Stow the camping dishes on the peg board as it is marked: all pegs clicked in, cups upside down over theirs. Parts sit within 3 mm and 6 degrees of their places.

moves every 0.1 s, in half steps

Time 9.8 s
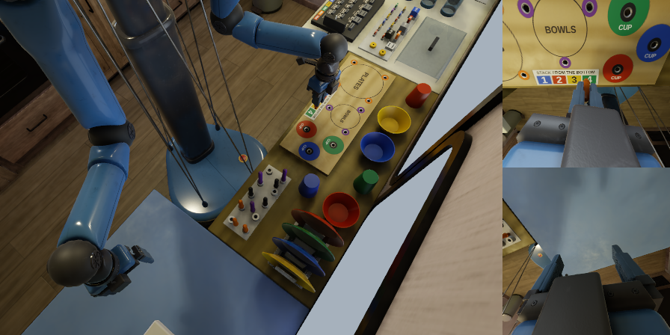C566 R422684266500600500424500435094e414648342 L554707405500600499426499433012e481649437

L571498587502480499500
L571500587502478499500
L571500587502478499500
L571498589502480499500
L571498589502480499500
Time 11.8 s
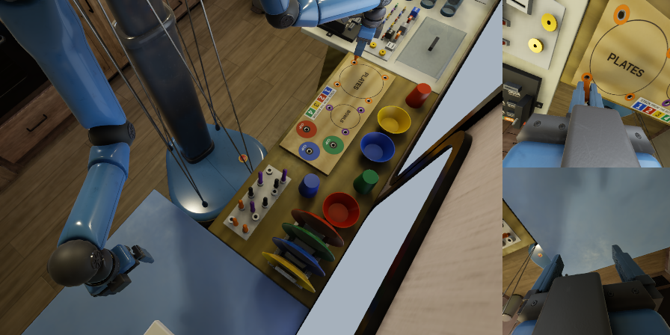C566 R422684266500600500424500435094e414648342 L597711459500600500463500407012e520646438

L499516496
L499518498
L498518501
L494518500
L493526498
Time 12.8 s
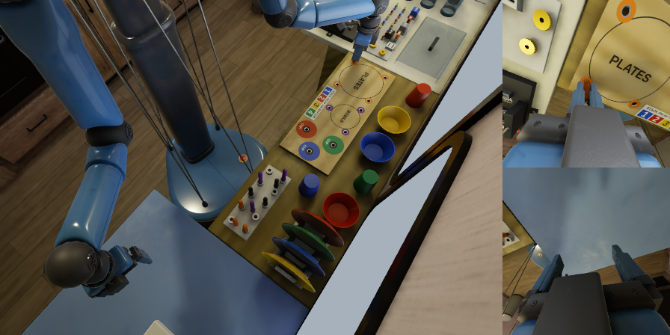C566 R421684265501600500424500435094e414648342 L597717458503600501463502407012e520646438

L493526498
L499508498
L500504500
hold
hold
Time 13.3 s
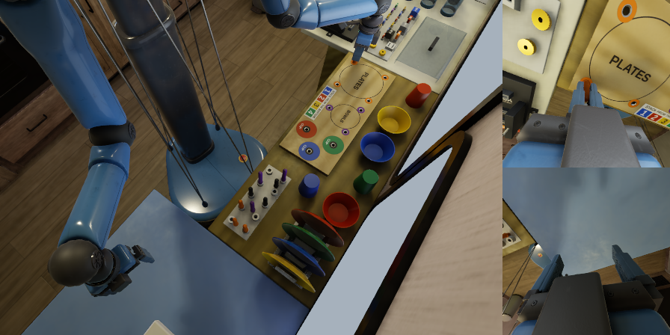C566 R422684266500600500424500435094e414648342 L597717459500600500462500407012e521646438

hold
L499502498500500500522
hold
hold
hold
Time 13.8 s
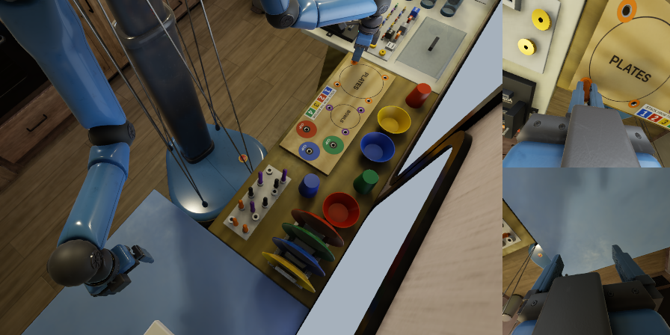C566 R422684266500600500424500435094e414648342 L597717458500600500462500407013e520646438

hold
hold
L501496502
L501478502
L500454500
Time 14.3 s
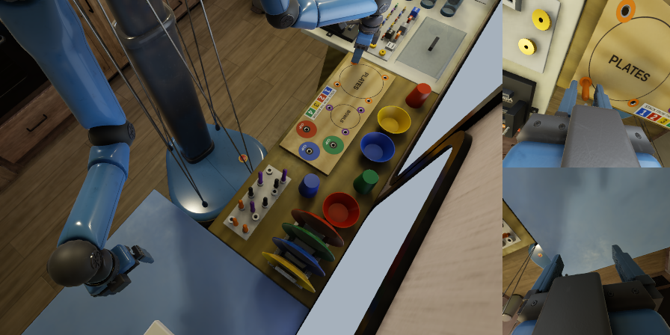C566 R422684266500600500424500435094e414648342 L597716458500600500462500407034e520646438

L497428497
L491412490
L475418467
L458436445
L444464428
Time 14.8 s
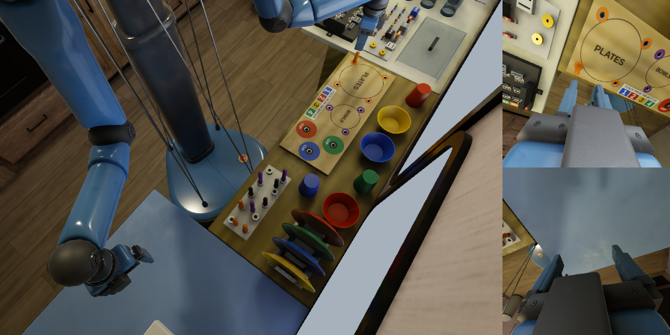C566 R422684266500600500424500435094e414648342 L593696453501600500462500407034e514648435

L437488419
L434500414
L434506414499498502500
L434508414
L434506414
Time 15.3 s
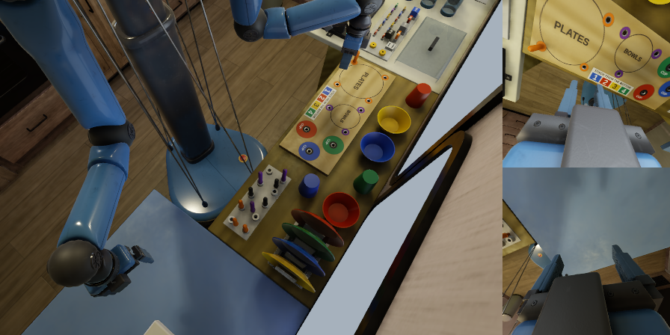C566 R422684266500600500424500435094e414648342 L574694429500600500463500407034e496650431

L434506414
L434506416
L434506416
L434506414
L434506414500498500500
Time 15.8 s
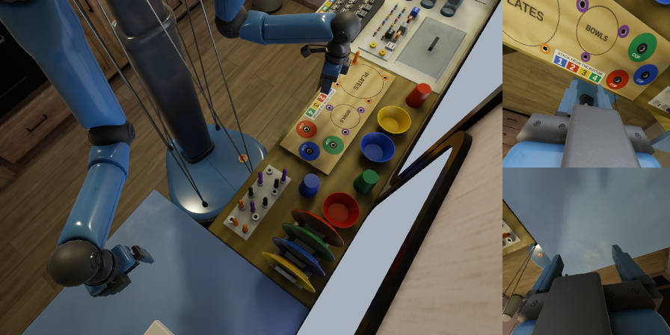C566 R422684266500600500424500435094e414648342 L556695405500600500463500407034e484649435

L434506414
L436504414
L436506414
L436506414
L434506414
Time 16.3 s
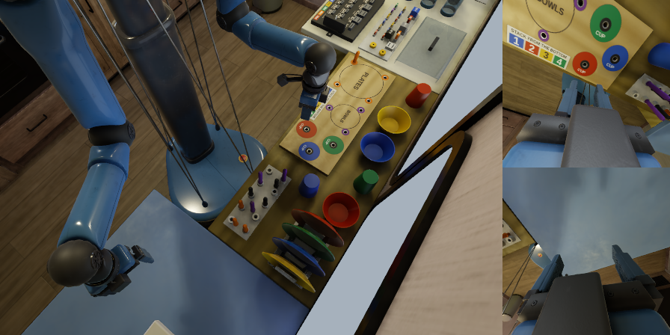C566 R422684266500600500424500435094e414648342 L540696384500600501464501407034e486649440

L434506414
L434506414
L434504414498498501500
L433504412
L435504412
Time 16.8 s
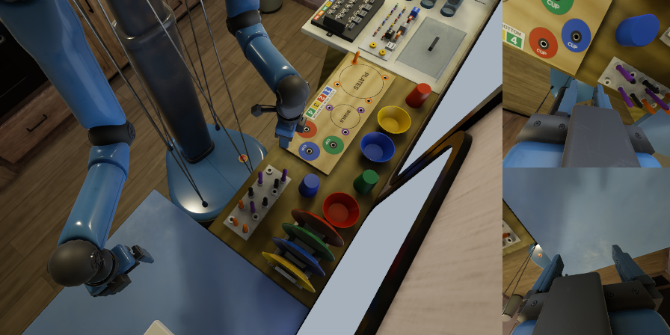C566 R422684266500600500424500435094e414648342 L520697358501600501465501406034e493650432

L436504414
L434506414
L433506412
L433504412
L434504414
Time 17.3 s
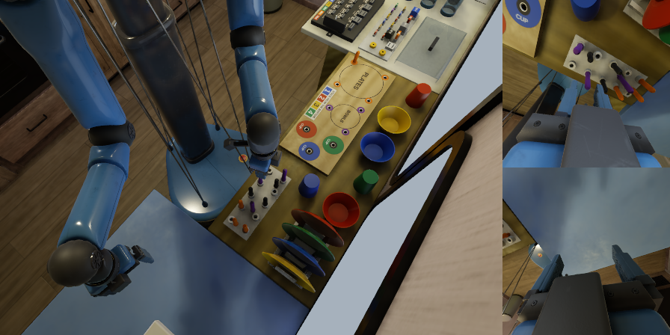C566 R422684266500600500424500435094e414648342 L502698335501600501465501406034e495648413

L437504417499498502500
L442502422
L453502438498500501500
L466502457
L484500477
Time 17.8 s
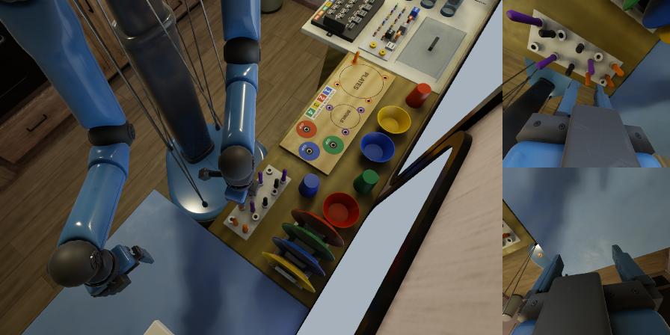C566 R422684265500600500424500435094e414648342 L488700316500600500466501406034e492643396

hold
hold
L501500502
hold
hold
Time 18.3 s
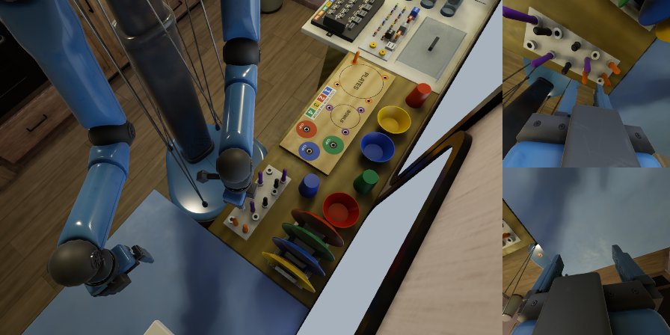C566 R422684266500600500424500435094e414648342 L487699315500600500466500406034e492643395

L495518505
L490540509
L491554506
L497558503
L500550500
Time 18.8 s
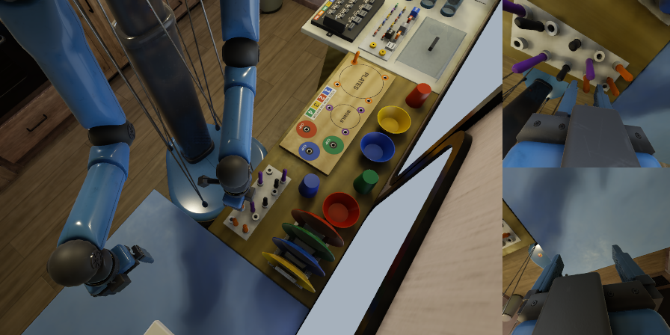C566 R422684266500600500424500435094e414648342 L486710317500600500466500406034e491643396

L500536500
L500518500
L500506500
hold
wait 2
L500500500500500500466
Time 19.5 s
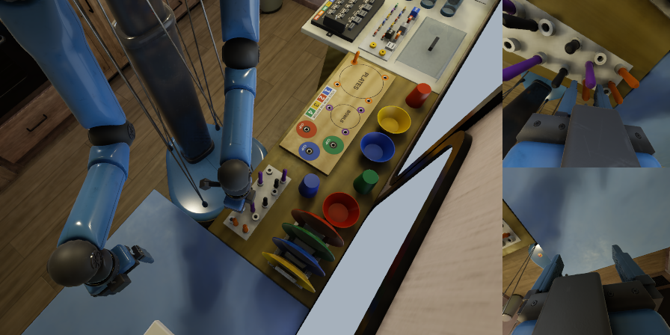C566 R422684266500600500424500435094e414648342 L486716316500600500466500406034e491643395

hold
hold
hold
hold
hold
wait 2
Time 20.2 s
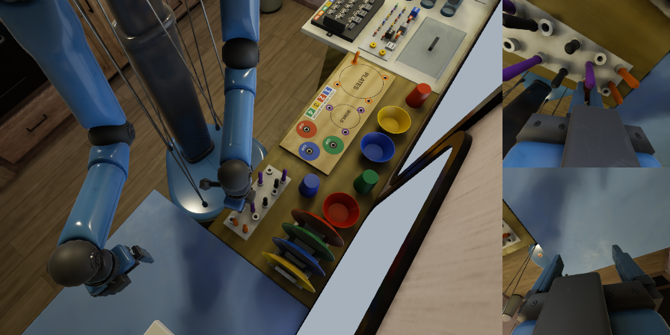C566 R422684266500600500424500435094e414648342 L486716316500600500466500406012e491643395

L500480500
L500460500
L501440502
L501422504
L508408508
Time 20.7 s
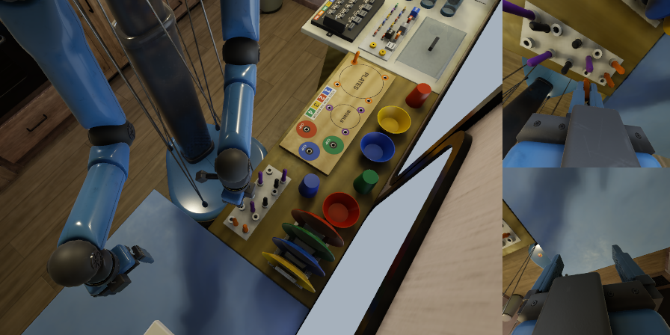C566 R422684266500600500424500435094e414648342 L486700317500600499466499406012e491643397

L519406518
L543432538
L567462559502502499500
L579490572
L582506575
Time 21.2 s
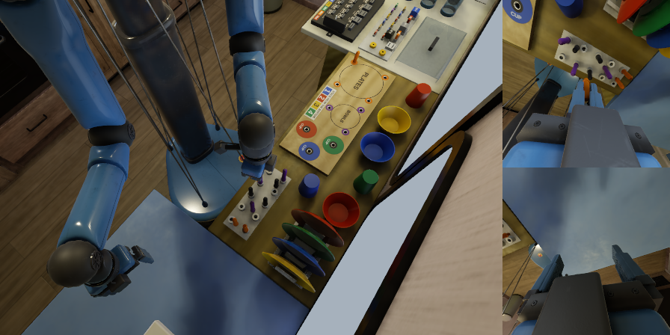C566 R422684265500600500424500435094e414648342 L499687328500600500465500406012e495647406

L582514575502502499500
L581514572
L581512572
L582512574499502498500
L584514573
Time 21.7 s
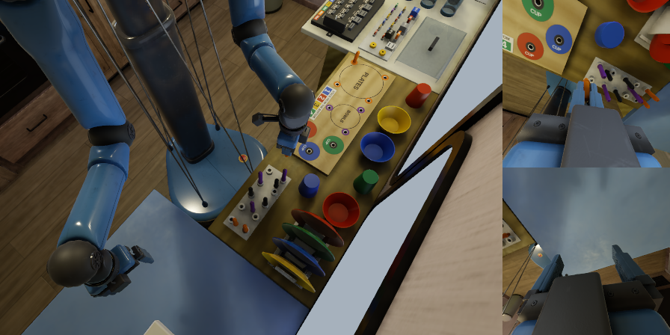C566 R422684265500600500424500435094e414648342 L522691349500600500463499407012e497650423

L584514573
L582514574502502499500
L581514572
L583512571
L584512573501502498500
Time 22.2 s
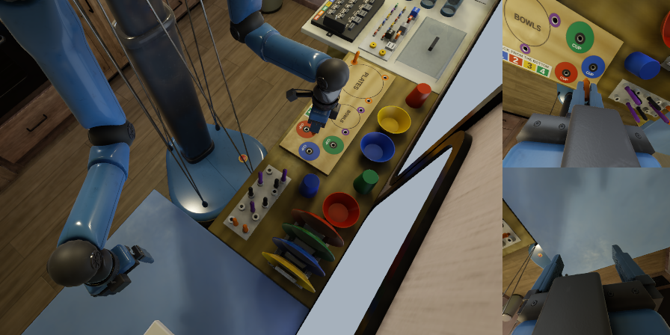C566 R422684266500600500424500435094e414648342 L547694371499600500462499408012e495650429

L582514574
L582514574
L584512573500502500500
L584512573
L583514571501502498500
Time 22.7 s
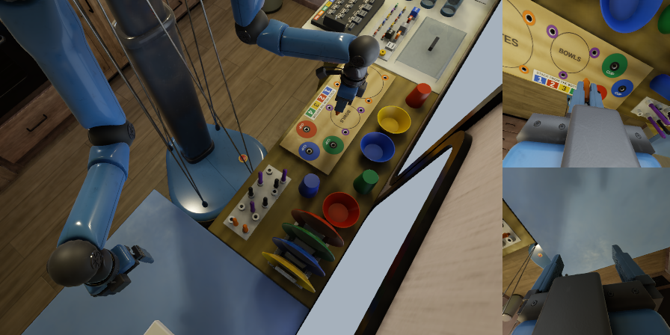C566 R422684266500600500424500435094e414648342 L569698391499600499460499408012e499650428

L583512571
L584512573502502499500
L584512573
L584512573
L584512573501502498500
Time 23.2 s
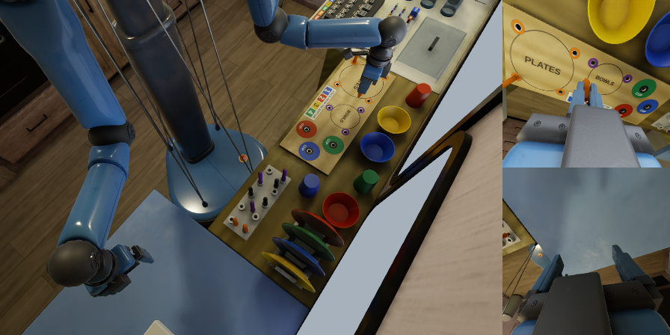C566 R422684266500600500424500435094e414648342 L592701411499600500459499409012e512648427

L584512575
L584512573500502500500
L584512573
L582512574501502498500
L578510568501502498500
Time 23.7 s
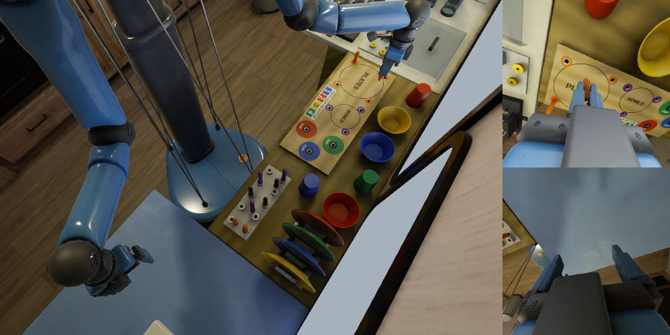C566 R422684266500600500424500435094e414648342 L614705431500600500457500410012e532641431

L570510560
L546518540
L522526519
L505520505
hold
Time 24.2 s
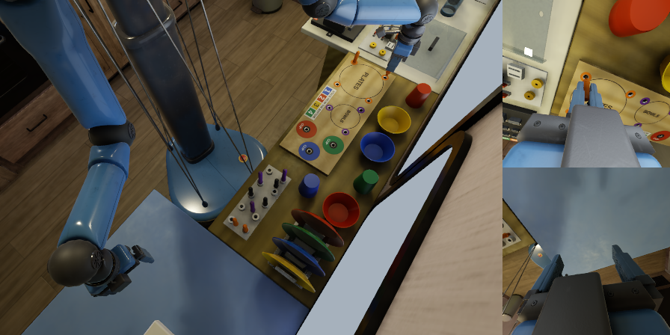C566 R422684266500600500424500435094e414648342 L622710438500600500457500410012e544635434

hold
L500498500
hold
hold
L501506502
L501514502
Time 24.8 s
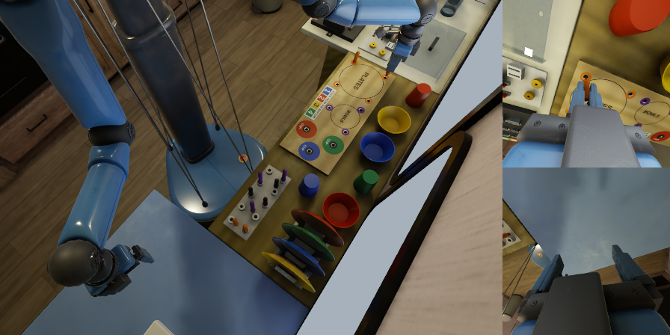C566 R422684266500600500424500435094e414648342 L623710438500600500457500410012e544635434

L501518502
L500518500
L498516499
L494518500
L492526500
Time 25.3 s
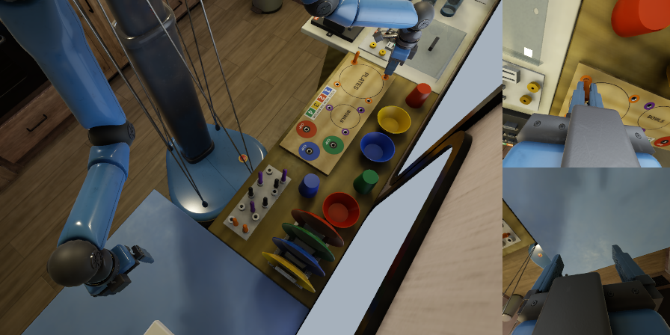C566 R422684266500600500424500435094e414648342 L622715439501600500457500410012e546634434

L489536499
L485546500
L481554499
L479556499
L481552499
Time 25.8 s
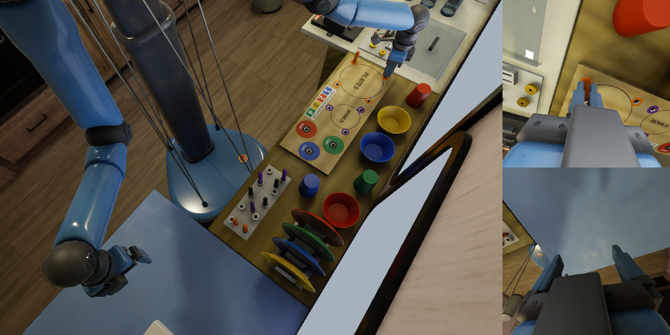C566 R420684265501600500424501435094e414648342 L622717439504600500457502410012e547633434

L491532498
L500510500
L500504500
hold
hold
